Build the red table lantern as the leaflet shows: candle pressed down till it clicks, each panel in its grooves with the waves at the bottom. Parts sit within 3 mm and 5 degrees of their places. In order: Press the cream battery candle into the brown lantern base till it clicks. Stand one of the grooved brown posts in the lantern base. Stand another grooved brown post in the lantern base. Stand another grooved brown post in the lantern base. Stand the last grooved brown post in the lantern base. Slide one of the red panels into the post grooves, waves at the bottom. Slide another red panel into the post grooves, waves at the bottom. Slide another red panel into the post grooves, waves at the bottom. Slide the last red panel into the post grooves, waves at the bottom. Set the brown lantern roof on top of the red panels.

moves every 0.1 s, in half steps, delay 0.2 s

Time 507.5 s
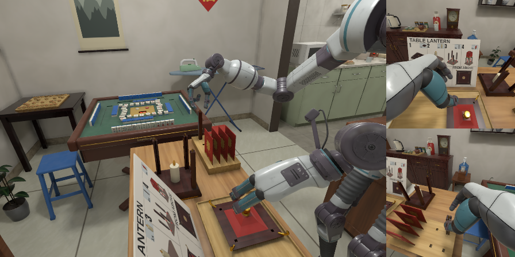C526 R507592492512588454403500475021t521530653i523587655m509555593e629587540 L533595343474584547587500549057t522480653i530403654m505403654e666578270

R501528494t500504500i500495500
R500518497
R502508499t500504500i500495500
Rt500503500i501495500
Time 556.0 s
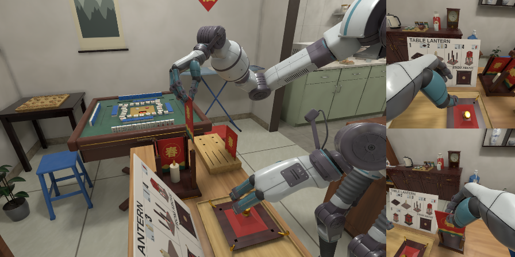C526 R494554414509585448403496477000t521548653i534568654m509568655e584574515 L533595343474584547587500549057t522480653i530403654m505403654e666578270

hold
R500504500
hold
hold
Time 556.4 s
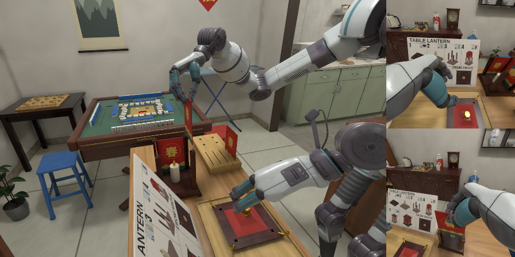C526 R494555414507585448403495478000t521548653i534568654m509568655e584575515 L533595343474584547587500549057t522480653i530403654m505403654e666578270

R500500500
hold
hold
R499504498
R500508497503502500500
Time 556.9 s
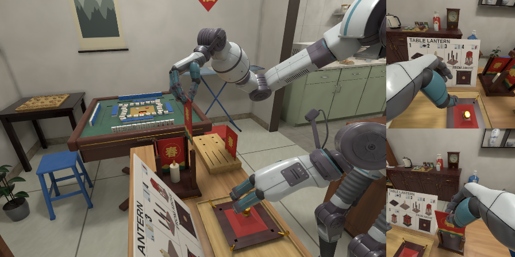C526 R494555414507585448403495478000t521548653i534568654m509568655e584575515 L533595343474584547587500549057t522480653i530403654m505403654e666578270

R500512497
R500512500503500500500
R498512501
R500508500
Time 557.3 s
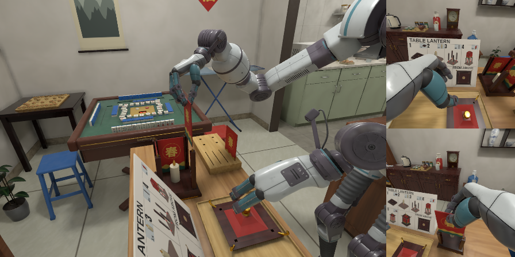C526 R494557413507586449402495479000t521548653i534568654m509568655e585575515 L533595343474584547587500549057t522480653i530403654m505403654e666578270

R500506500
hold
hold
hold
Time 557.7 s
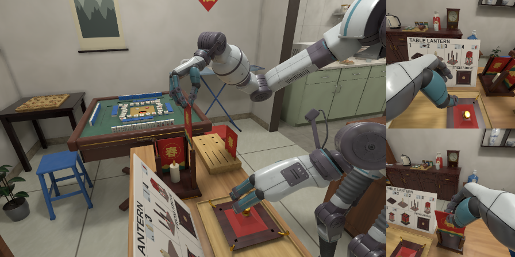C526 R494559414507586449402495479000t521548653i534568654m509568655e585576515 L533595343474584547587500549057t522480653i530403654m505403654e666578270

hold
R500502500
R498504501
R498506501
R501508502
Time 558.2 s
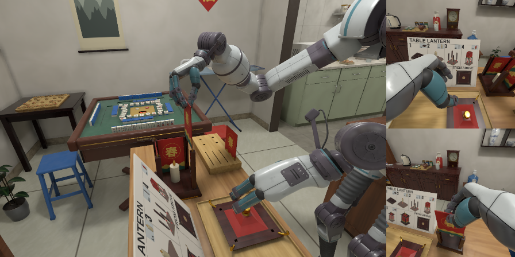C526 R494559414507586449402495479000t521548653i534568654m509568655e585576515 L533595343474584547587500549057t522480653i530403654m505403654e666578270

R501508502
R500508500
hold
hold
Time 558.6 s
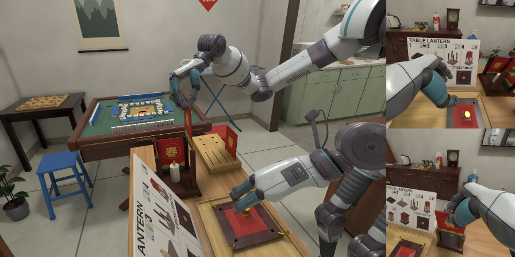C526 R494561414507586449402495479000t521548653i534568654m509568655e586576515 L533595343474584547587500549057t522480653i530403654m505403654e666578270

hold
R500520500
R500542500
R502564499
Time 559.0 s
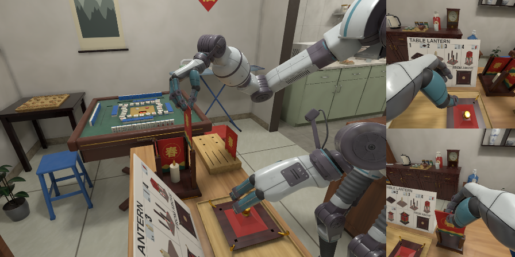C526 R494562414507586449402495479000t521548653i534568654m509568655e586577515 L533595343474584547587500549057t522480653i530403654m505403654e666578270

R500576500498502501500
R500588500
R500590500
R500586500
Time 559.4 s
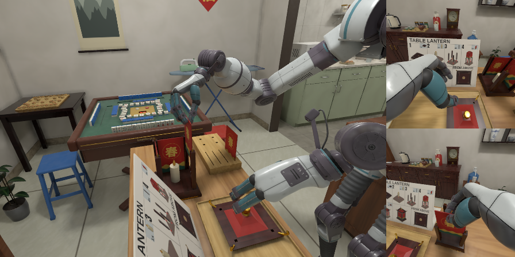C526 R494577414506586449402495479000t521548653i534568654m509568655e592582516 L533595343474584547587500549057t522480653i530403654m505403654e666578270

R502580499
R500562500
R500544500
R500528500501500502500
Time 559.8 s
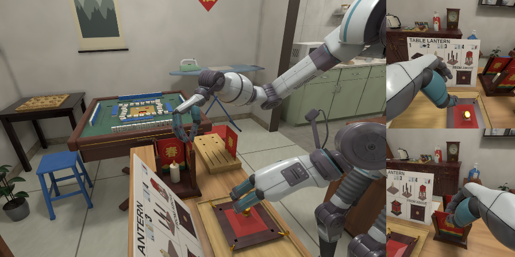C526 R494595413507586449402495479000t521548653i534568654m509568655e599588516 L533595343474584547587500549057t522480653i530403654m505403654e666578270

R500522500t500506499i499497499m499497499
R500510500t500502500i500499500m500499500
Rt500499500i500501500m500501500
hold
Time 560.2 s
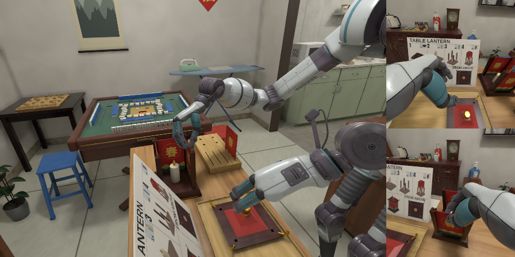C526 R494600414506586449402494479000t521548653i533568654m509568655e602590515 L533595343474584547587500549057t522480653i530403654m505403654e666578270

Ri500501500m500501500
Rt500499500i500501500m500501500
Rt500497500i500503500m500503500
Rt500493500i500505500m500506500
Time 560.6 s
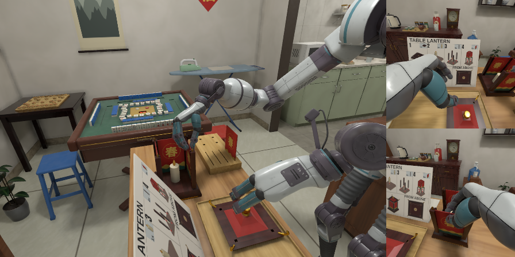C526 R494601414506586449402494479002t521547653i534569655m509569655e602590515 L533595343474584547587500549057t522480653i530403654m505403654e666578270

Rt500495500i500505500
hold
hold
hold
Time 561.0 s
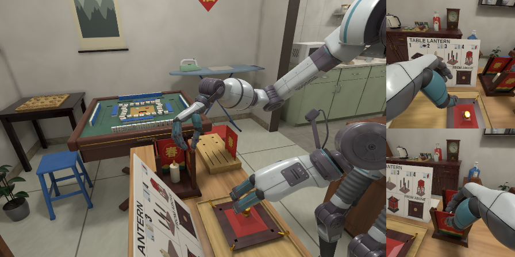C526 R494601414506586449402494479013t521541653i534574654m509575655e602590515 L533595343474584547587500549057t522480653i530403654m505403654e666578270

hold
R500476500
R500452500
R502440503
R510448510499500498500
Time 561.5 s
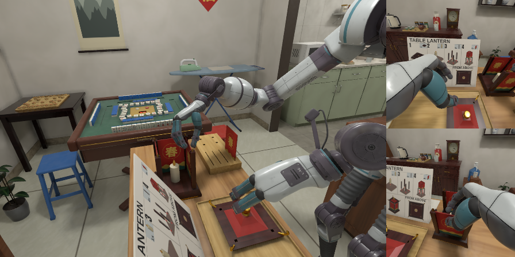C526 R494597413506586449402494479014t521541653i534575654m509575655e602590515 L533595343474584547587500549057t522480653i530403654m505403654e666578270

R533468530495498496500
R558494554492496496500
R573510567489496496500
R577512569488496494500
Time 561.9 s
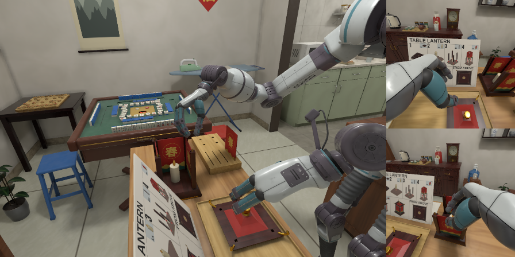C526 R499588418507585447402495479014t521541653i534575654m509575655e601587519 L533595343474584548587500549057t522480653i530403654m505403654e666578270

R577516569490496493500
R576518568490496493500
R576516568488496494500
R577516569487494492500e594480562
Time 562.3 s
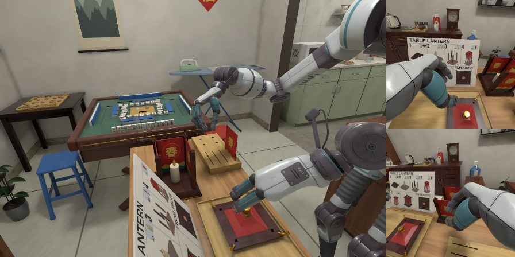C526 R516591433511580441403496477014t521541653i534575654m509575655e619586536 L533595343474584548587500548057t522480653i530403654m505403654e666578270

R577516569490494493500e595480553
R572516566490496493500
R560512553491496494500
R546512541494496495500
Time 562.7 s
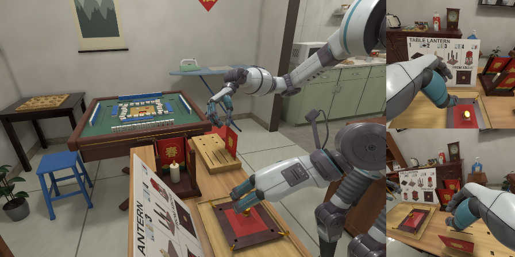C526 R533593447516574435403498474014t521541653i534575654m509575655e640582549 L533595343474584548587500548057t522480653i530403654m505403654e666579270

R525508524
R510504510
hold
R500502500499500498500
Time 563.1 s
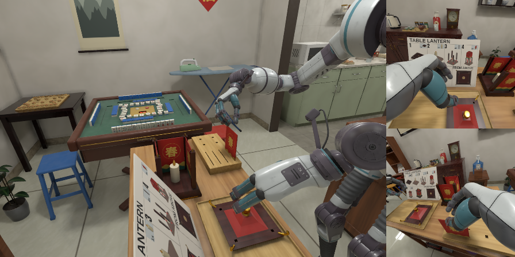C526 R541595454519571432404499473014t521541653i534575654m509575655e653579554 L533595343474584547587500549057t522480653i530403654m505403654e666578270

hold
hold
R502508499
R500520497
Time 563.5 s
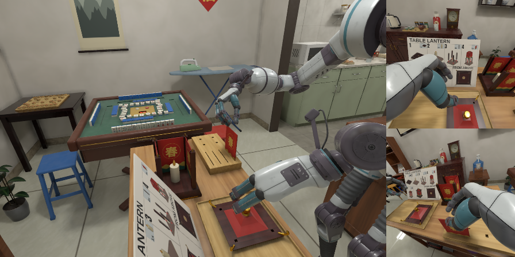C526 R541595454519570432404500473014t521541653i534575654m509575655e653579554 L533595343474584547587500549057t522480653i530403654m505403654e666578270

R502530496
R501536494
R501536494
R502530496t500501500i500499500m500497499
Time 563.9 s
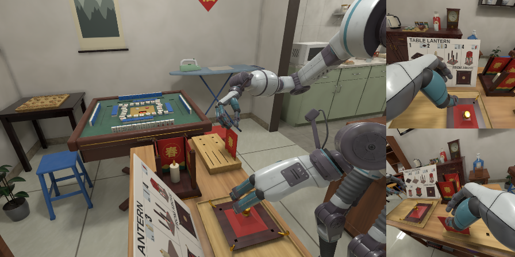C526 R541600453519570432404500473014t521541653i534575654m509575655e654581553 L533595343474584547587500549057t522480653i530403654m505403654e666578270

R500522497t500504500i500495500m500494499
R500514497
Rt500504500i500495500m500495500
Rt500503500i500495500m499500500
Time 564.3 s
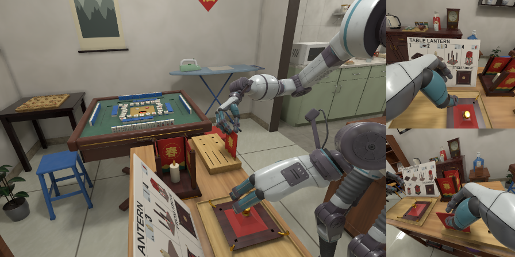C526 R541606453519570432404500473009t521543653i534572655m509571654e656583551 L533595343474584547587500549057t522480653i530403654m505403654e666578270

Rt500503500i500495500m500501500
Rt500504501i500500499m500501500
Rt500504500i499501499
Rt500504500
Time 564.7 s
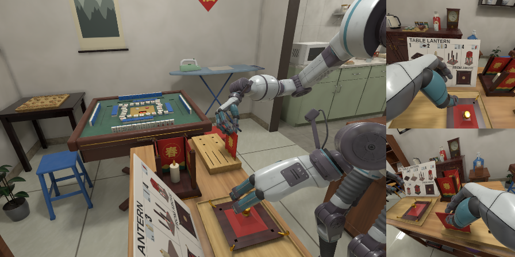C526 R541606452519570432404500473002t521547653i534569655m509571654e656583551 L533595343474584547587500549057t522480653i530403654m505403654e666578270

Rt500502498i499495499m500498499
Rt501505498i499492499m499496499
R500498500t501507497i499491498m499495498
R500482500i499493498
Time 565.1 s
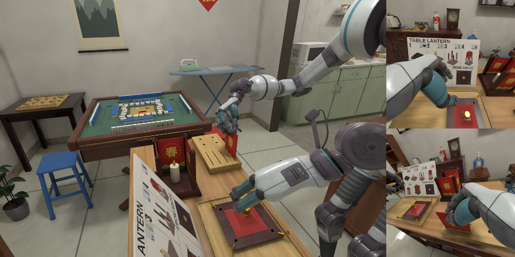C526 R542606452519570432404500473001t521549653i534569655m509571654e656583551 L533595343474584547587500549057t522480653i530403654m505403654e666578270

R501462502
R501448502t501509497i499495498m500498499
R500442500
R500424500
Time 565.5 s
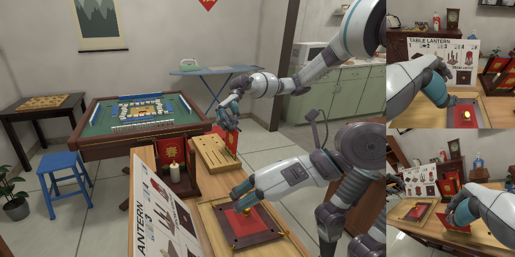C526 R542601453519570432404500473000t521549653i534567655m509569654e655582552 L533595343474584547587500549057t522480653i530403654m505403654e666578270

R498406501
R500398500500500500500
R500396500e464466519
R500394500e460466517
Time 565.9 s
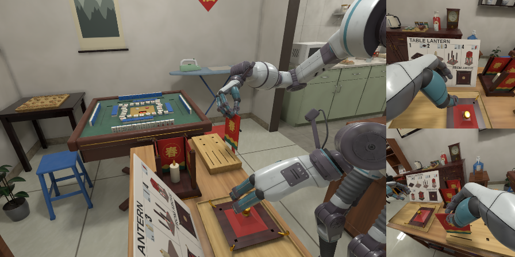C526 R541583453519571432404500473000t521549653i534567655m509570654e651576556 L533595343474584547587500549057t522480653i530403654m505403654e666578270

R500398500
R500416500
R500438500
R500466500
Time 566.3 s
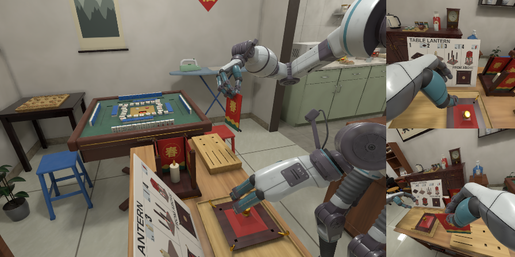C526 R541561453519571432404500473000t521549653i534567655m509570654e642568561 L533595343474584547587500549057t522480653i530403654m505403654e666579270

R500486500
R500496500
hold
hold
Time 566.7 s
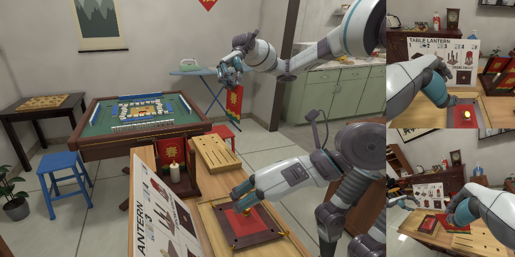C526 R542554453519571432404500473000t521549653i534567655m509570654e639564562 L533595343474584547587500549057t522480653i530403654m505403654e666579270

R489500488500510500500
R476500475500522500500
R468500464500530500500
R463500458500536500500
R461498455500538500500e454524469
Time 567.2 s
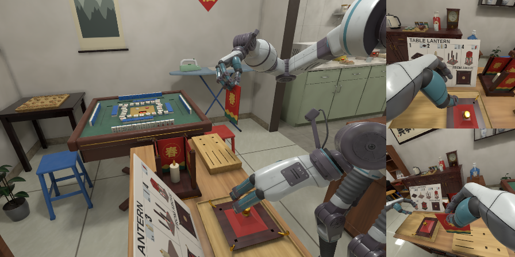C526 R539554450514571431402500481000t521549653i534567655m509570654e637563562 L533595343474584547587500549057t522480653i530403654m505403654e666579270

R461498455498538501500t501507498m500496498
R461498455498538501500
R462500453500538500500
R462498453501538502500
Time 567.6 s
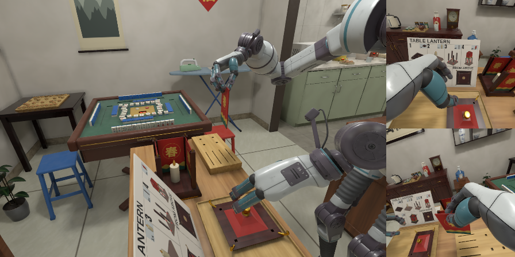C526 R529554441495570429400501507000t521549653i534567655m509570654e627567556 L533595343474584547587500549057t522480653i530403654m505403654e666578270

R461498452501538502500
R461500452500536500500
R461498452500536500500
R461498452500538500500
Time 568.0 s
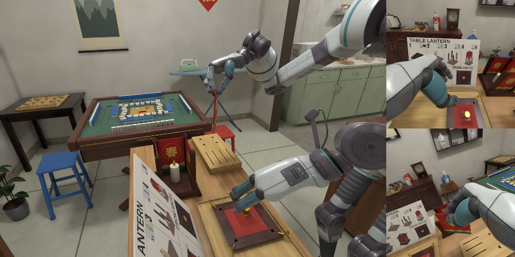C526 R520554431476570433406501535000t521549653i534567655m509570654e613578540 L533595343474584547587500549057t522480653i530403654m505403654e666578270

R460500450500538500500
R460500450501538502500
R460500450501538502500
R460498450502538499500e439504393
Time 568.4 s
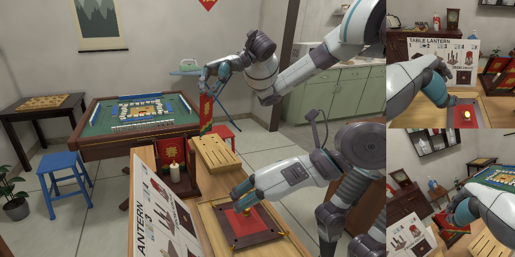C526 R511554422459570442419502559000t521549653i534567655m509570654e599586518 L533595343474584547587500549057t522480653i530403654m505403654e666578270

R460500450502538499500e441496395
R460498450500538500500e446492395
R460500450500538500500e455488397
R462498453501534502500e461484405
